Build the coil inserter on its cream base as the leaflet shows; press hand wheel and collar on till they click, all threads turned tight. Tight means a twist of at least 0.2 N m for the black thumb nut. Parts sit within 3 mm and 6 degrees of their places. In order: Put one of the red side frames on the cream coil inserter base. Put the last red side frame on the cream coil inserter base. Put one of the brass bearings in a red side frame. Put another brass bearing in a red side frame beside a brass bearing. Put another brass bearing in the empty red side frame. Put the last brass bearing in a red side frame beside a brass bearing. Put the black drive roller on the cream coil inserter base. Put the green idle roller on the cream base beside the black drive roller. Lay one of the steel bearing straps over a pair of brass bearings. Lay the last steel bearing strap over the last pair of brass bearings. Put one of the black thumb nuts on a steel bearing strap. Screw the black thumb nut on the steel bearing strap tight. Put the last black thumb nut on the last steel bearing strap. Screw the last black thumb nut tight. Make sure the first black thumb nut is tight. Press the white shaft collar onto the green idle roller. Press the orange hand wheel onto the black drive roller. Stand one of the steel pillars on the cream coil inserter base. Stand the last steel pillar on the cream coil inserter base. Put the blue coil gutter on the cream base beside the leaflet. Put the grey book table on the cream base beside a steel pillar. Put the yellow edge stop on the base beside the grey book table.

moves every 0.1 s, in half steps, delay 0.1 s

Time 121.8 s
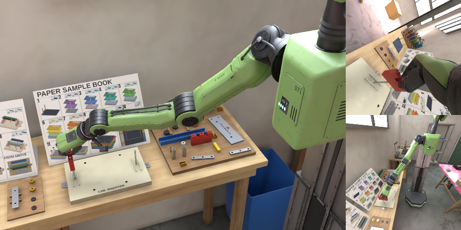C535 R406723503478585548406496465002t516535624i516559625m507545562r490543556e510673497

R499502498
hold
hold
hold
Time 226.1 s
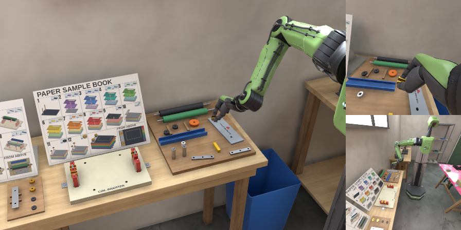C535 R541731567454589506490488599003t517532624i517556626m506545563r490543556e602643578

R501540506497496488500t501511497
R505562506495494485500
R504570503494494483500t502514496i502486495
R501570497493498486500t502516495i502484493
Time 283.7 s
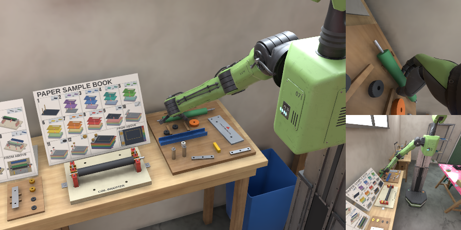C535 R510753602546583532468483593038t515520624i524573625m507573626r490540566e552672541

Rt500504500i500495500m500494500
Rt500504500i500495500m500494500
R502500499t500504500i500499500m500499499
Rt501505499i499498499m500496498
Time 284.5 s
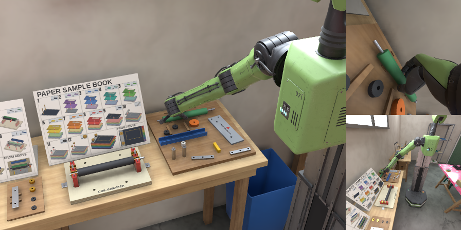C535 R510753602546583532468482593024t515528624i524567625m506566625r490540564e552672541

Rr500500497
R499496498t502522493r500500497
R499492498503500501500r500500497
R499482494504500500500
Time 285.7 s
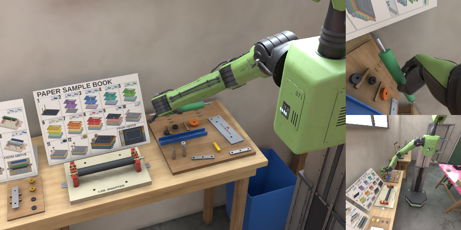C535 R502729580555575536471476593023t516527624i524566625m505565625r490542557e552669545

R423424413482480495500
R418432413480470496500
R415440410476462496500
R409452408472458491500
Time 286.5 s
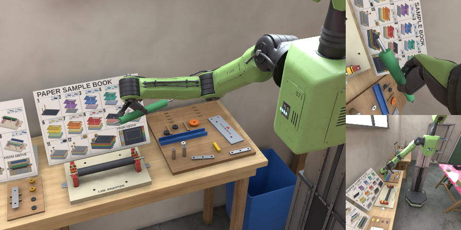C535 R466707545551581528436514576023t516528624i524566625m506565625r490543556e531672531

R425488445463510482500
R443488456468520484500
R459484462471528485500
R473482466475532485500
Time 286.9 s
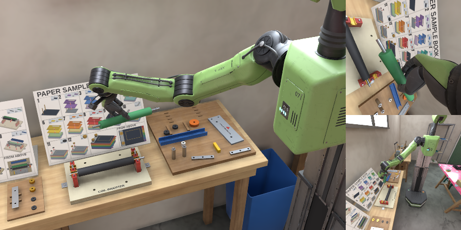C535 R452705533563578502447541574023t515528624i525566625m506565625r490543556e510666515

R485480469480532485500
R496480478484530485500
R501482484488526488500
R504488489494518492500
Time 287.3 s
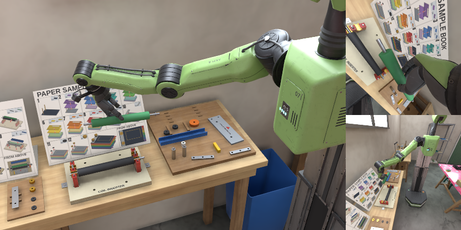C535 R449701526568569476469557577023t514528624i525566625m506566625r490543556e497653508

hold
hold
hold
R500498500500500500500 B504500500
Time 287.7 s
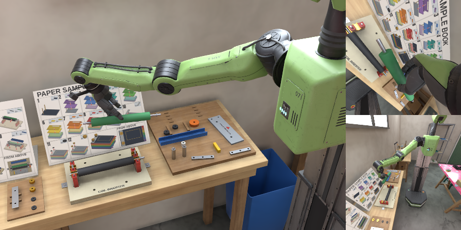C535 R449701525568567471475559577023t514528624i525566625m506566625r490543556e495649507

B517500500
B533500500
B543500500
R488504494 B543500500
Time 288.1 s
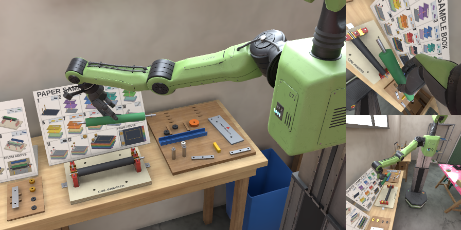C535 R442700523568567471475559577023t514528624i525566625m506566626r490543556e489648505

B534500500
B517500500
hold
Rt502523493i497487497
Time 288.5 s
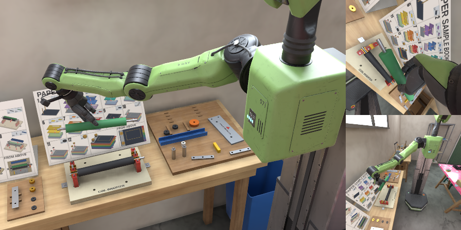C535 R429701518569567471475559577023t514528624i525566625m506566626r490543556e476649500

hold
hold
hold
hold
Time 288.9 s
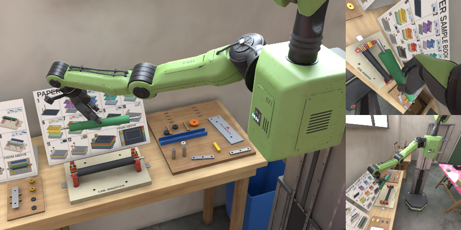C535 R431701519568567471475559577023t514528624i524566626m506566626r490543556e476648500

hold
hold
hold
hold
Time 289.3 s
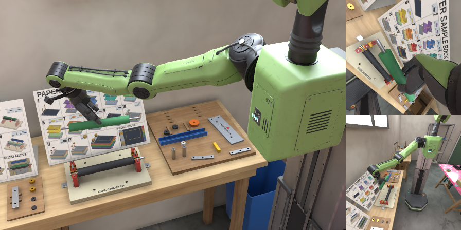C535 R431700519568567471475559577023t514528624i524566626m506566626r490543556e476648500

R497502499
R500510500e500512500
R502524499e500528500
R502540499e500542500
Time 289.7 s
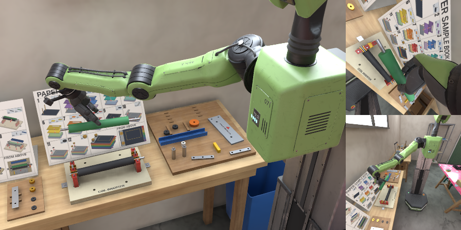C535 R430702519568567471475559577023t514528624i524566626m506566626r490543556e476649500

R500552500e499546498
R500554500e499546498
R502546499e500544500
R502540499e500542500
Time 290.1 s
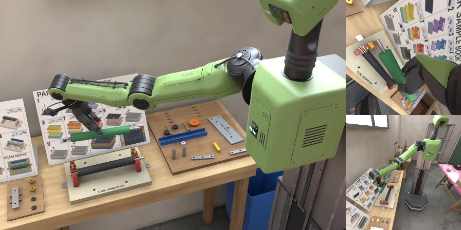C535 R430713519568567471475559577023t514528624i524566626m506566626r490543556e476658500

R502540499e500542500
R499538498e500542500
R499540498e500544500
R500542500e500544500
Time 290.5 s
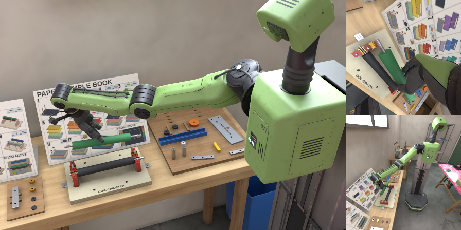C535 R430722519568567471475559577023t514528624i524566626m506566626r490543556e476667500

R502538499e501544502
R500526500e501540502
hold
hold
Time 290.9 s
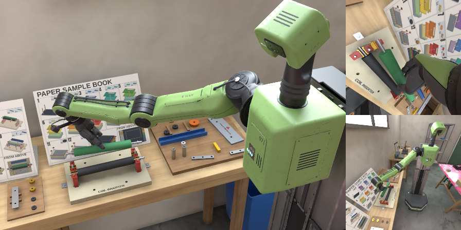C535 R431729519568567471475559577023t514528624i524566626m506566626r490543556e476676500

R502496499
hold
hold
hold
B506500500
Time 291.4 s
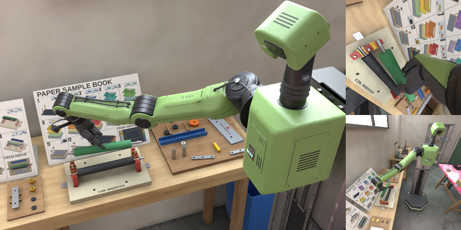C535 R431729519568567471475559577023t514528624i524566626m506566626r490543556e476677500

B513500500
B515500500
hold
hold
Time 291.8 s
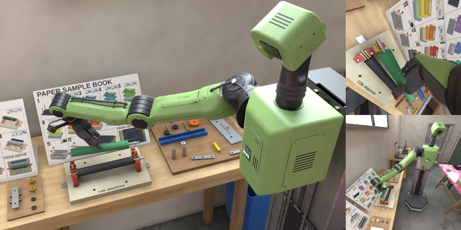C535 R427729518568567471475559577023t514528624i524566626m506566626r490543556e473677499

hold
hold
hold
hold
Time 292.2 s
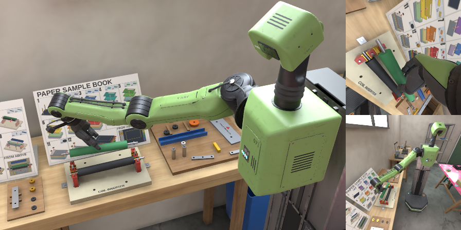C535 R427729518568567471475559577023t514528624i524566626m506566626r490543556e472677499

hold
hold
hold
R500502500
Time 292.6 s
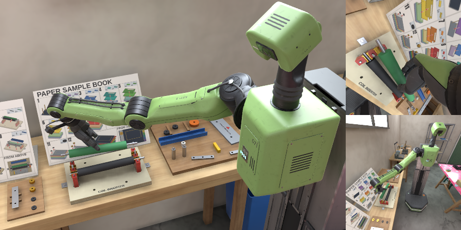C535 R426729517568567471475559577023t515528624i524566626m506566626r490543556e472677499

R499508498e500508500
R499508498e500512500
hold
hold
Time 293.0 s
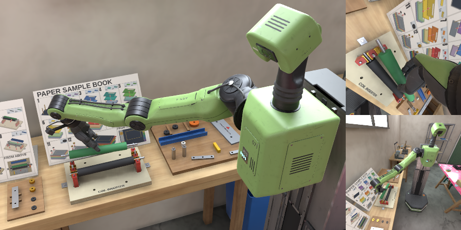C535 R426730517568567471475559577023t515528624i524566626m506566626r490543556e472678499

hold
hold
R512514503500496496500
R523528507501492493500
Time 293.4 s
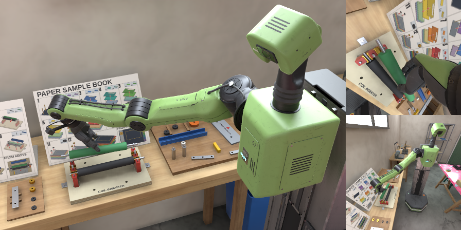C535 R426730517568567471475559577023t515528624i524566626m506566626r490543556e472678499

R520536506501494493500
R510530502
R502520499497498499500
R499512498i498486495m500489496
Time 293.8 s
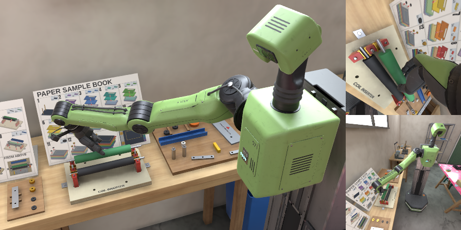C535 R430737519572564474475560576023t515528624i524566626m506566626r490543556e474681499

hold
hold
hold
R503492501
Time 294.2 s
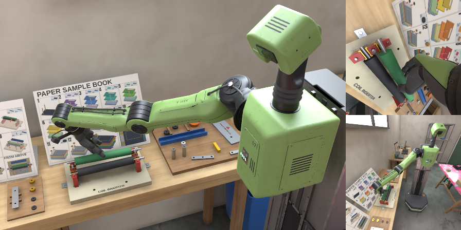C535 R430738518572564474474560575023t514528624i523566625m507566626r490543556e473681498

R503488501501502497500
R503490501
hold
hold
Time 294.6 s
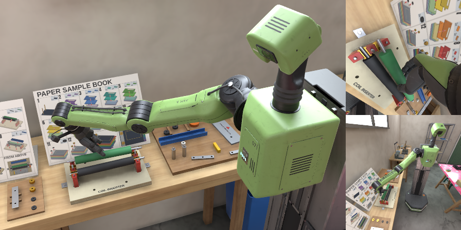C535 R430737519572564473475560576023t514528624i523566625m507566626r490543556e473681499

hold
R500502500
R500516500e500516500
R502530499e500532500
R502534499e500540500
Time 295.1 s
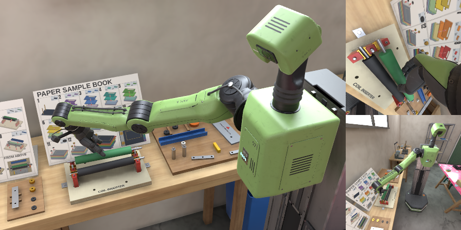C535 R430738519572564473475560576023t514528624i523566625m507566626r490543556e473682499

R500524500e500530500
R500512500
R500500500
hold
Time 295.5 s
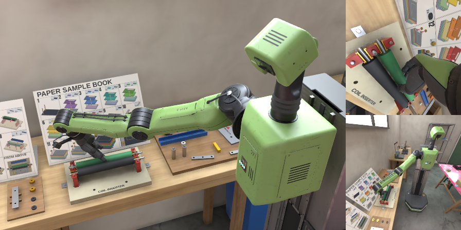C535 R430744519572563473475561576023t514528624i523566625m507566626r490543556e473688499

hold
R500500500500500500500t502522493i498487496m499490497
Rt501511497i499494498m500495498
Rt500499500i500501500m501500500
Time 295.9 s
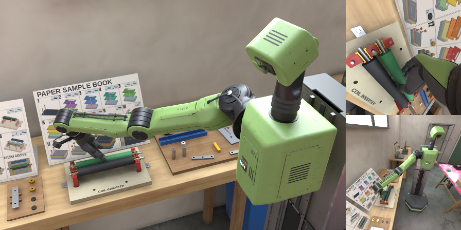C535 R430744519572564473475560576023t514528624i523566625m507566626r490543556e473688499

Rt500498500i500501500m500501500
Rt500497500i500502500m500502500
Rt500496500i500503500m500504500
Rt500495500i500505500m500506500r500499503
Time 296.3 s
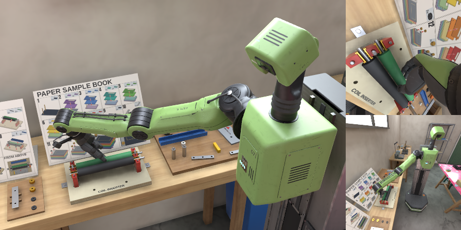C535 R430744519572564473475560576027t515526624i524569626m507567626r490543556e473688499

Ri500503500m500504499r500498506
Rt500498500i500501500r500497507
Rr500499505
Rr500500504
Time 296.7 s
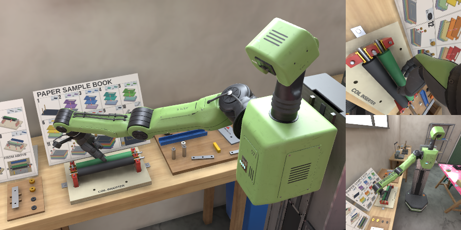C535 R430744519572564473475560576036t515521624i524573626m507573625r490541562e473688499

R499490498499500498500
R500472500496500497500r500500502
R499454503490504494500
R499442503482506491500
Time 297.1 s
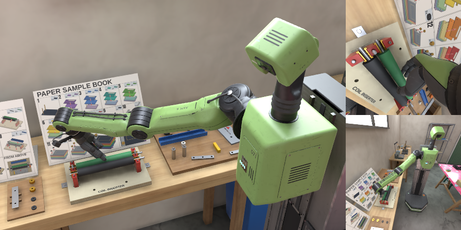C535 R430742519573563472475562575037t514521624i524574626m507573625r490540566e473687499

R500440500479508492500i500497499e475424508
R503444501480508494500i500499500
R501458502486506498500
hold
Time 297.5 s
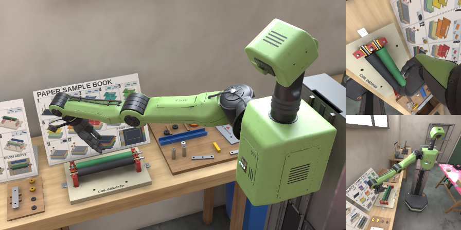C535 R430729519574555461482572567036t514521624i524572625m507573625r490540566e468673501

hold
hold
R500500500
Rt501499500i500502500m499499500
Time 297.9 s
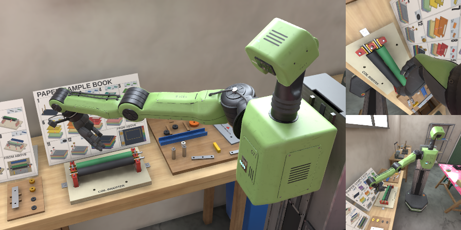C535 R430728519574553458483574565037t514521624i524572626m507573625r490540566e468670501

Rt500492502i498511502m499489494
Rt500480501i496523501m498476477
Rt500472499i494526498m500473459
Rt501476497i494521496m502484462
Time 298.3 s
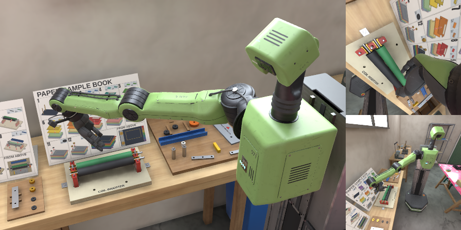C535 R430728519574553458483574565045t515512626i522585628m504559616r490540566e468670501

Ri495511497m501495478
Rm500498492
Rm500500495
Rm500501496
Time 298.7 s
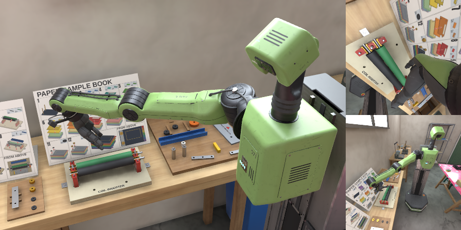C535 R430728519574553458483574565070t515489623i516606624m506543579r490540566e468670501

R499496498
R499488498e500488500
R500476500e500474500
R500462500e500462500
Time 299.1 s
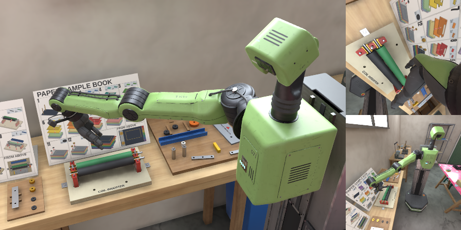C535 R430727519574553458483574565071t516488623i515606624m506543574r490540566e468670501

R502452499e500460500
R502446499e501458502
R502450499e501456502
R500454500e500456500
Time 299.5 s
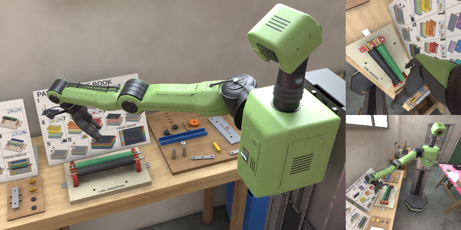C535 R430717519574553458483574565071t516488623i515606624m506543574r490540566e468662501

R500458500e500458500
R500460500e500458500
R502458499e500458500
R502456499e500456500
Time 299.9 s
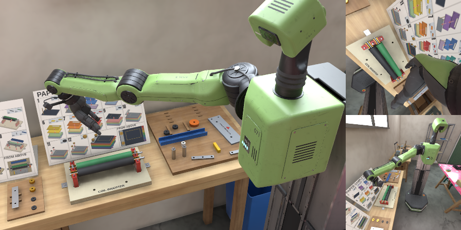C535 R430708519574553458483574565071t516488623i515606624m506543574r490540566e468653501

R502456499e500456500
R500456500e500456500
R500456500e500458500
R500458500e500458500
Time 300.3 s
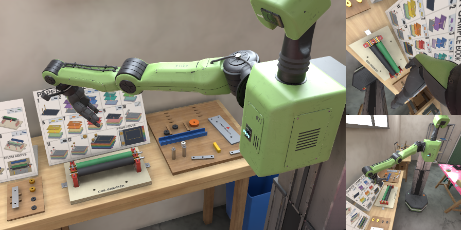C535 R430699519574553458483574565071t516488623i515606624m506543574r490540566e468643501

R502458499e500458500
R501456497e500456500
R501454497e500456500
R500458500e500456500
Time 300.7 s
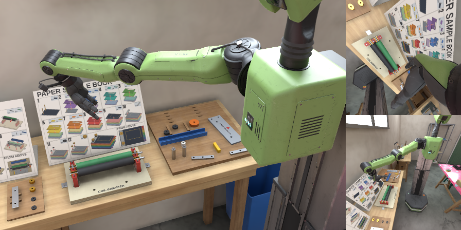C535 R430690519574553458484574565071t516488623i515606624m506543574r490540566e468634501

R500466500e500458500
R500476500e499464498
Re499480498
hold
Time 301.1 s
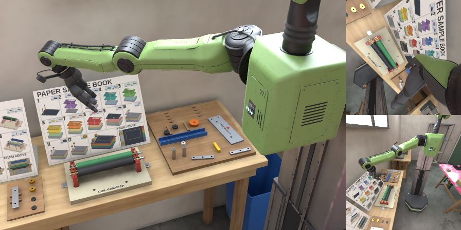C535 R430683519574553458483574565071t516488623i515606624m506543574r490540566e468626501

hold
hold
hold
R501492497494488501500t499501500i500499500
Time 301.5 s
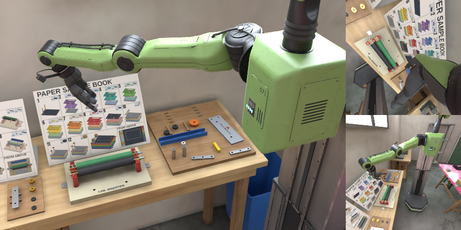C535 R430683519574553458483574565071t516488623i515606624m506543574r490540566e468625501

R500488496485474501500
R499484494479462501500i500499500
R500482496474454501500
R499480498474448501500
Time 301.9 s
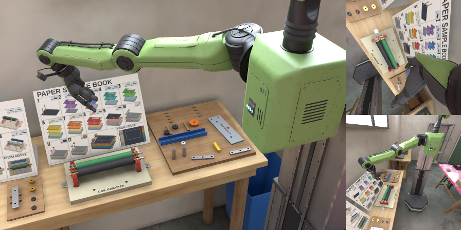C535 R430681518579550466473579555070t515489623i515604624m506543574r490540566e468625501

R499480503474446501500
R500484509475446503500
R500488522479450503500e503500505
R505500557496466506500
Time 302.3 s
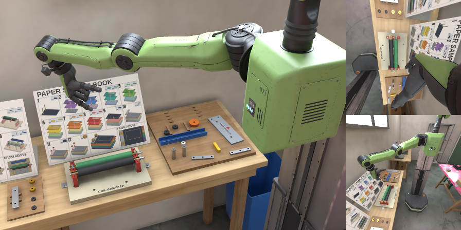C535 R430677520588547489457586526070t515489623i515604624m506543574r490540566e467623500

R516512594515484508500
R524506624533506513500
R534504630543520515500
R536494625549524519500
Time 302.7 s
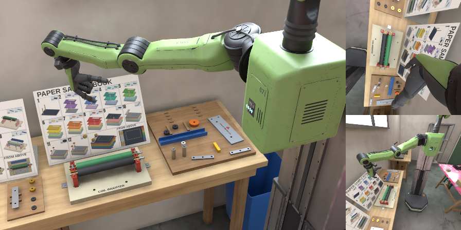C535 R433678537585552505449582526070t515489623i515604624m506543574r490540566e472631508

R535488614552520520500
R530484603554514521500
R526482596555508522500
R519480586554502525500
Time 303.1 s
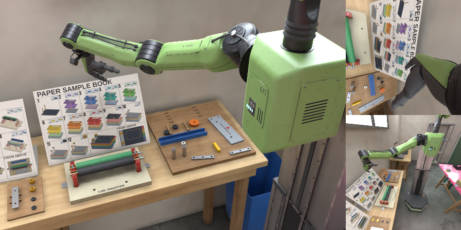C535 R440677562579560513445559559070t515489623i515604624m506543574r490540566e484639521

R513480574552498526500
R504480558551490527500
R497484544549482528500
R487492524542474528500
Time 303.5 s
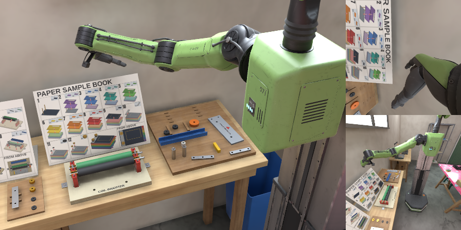C535 R442673579566564538437522574070t515489623i515604624m506543574r490540566e497643532

R480504505536466529500
R476524483526458527500
R477544462518452524500
R486566438505448520500
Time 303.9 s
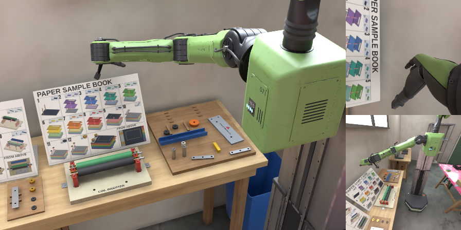C535 R437673582541561568420489559070t515489623i515604624m506543574r490540566e511642542

R499584423492446515500
R516598413482452509500
R531600412474458501500
R544600412470464497500
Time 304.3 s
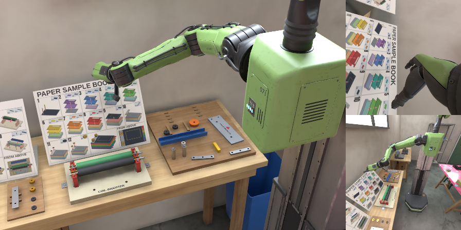C535 R436689568506566575406479526070t515489623i515604624m506543574r490540566e522636549

R553596417468470493500
R566592420464476490500
R576586423464480489500
R588578424464484484500
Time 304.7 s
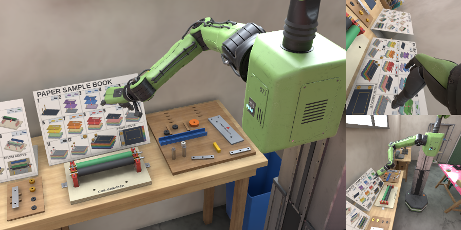C535 R445709550494581558401487508070t515489623i515604624m506543574r490540566e527632552

R596572427463486482500
R602564431462490481500
R605556436464494480500
R601544443465496479500
